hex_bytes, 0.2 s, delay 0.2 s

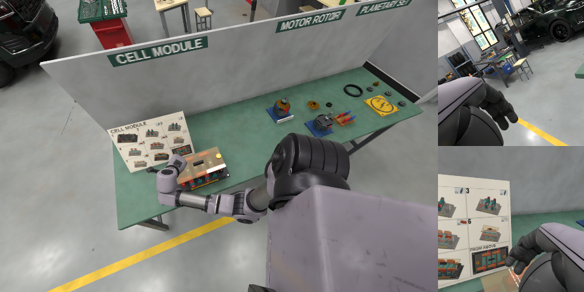R -237 774 353, -34 92 20, 40 -5 92, 47, tips 15 17 124, 23 79 125, 5 77 125, -11 40 66, -27 38 59. L -121 730 -325, -27 94 19, 95 29 -9, 42, tips 15 -18 124, 23 -75 125, 5 -75 125, -13 -76 122, -34 -76 109. Base. Camera 1787, 0 86 52, 100 0 0

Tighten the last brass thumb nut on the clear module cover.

7D67FC78B80A7F96317158007ED80080180D800800800800800800800800800800800800800800800800900800800800800800800800800800800800800800800800800800800
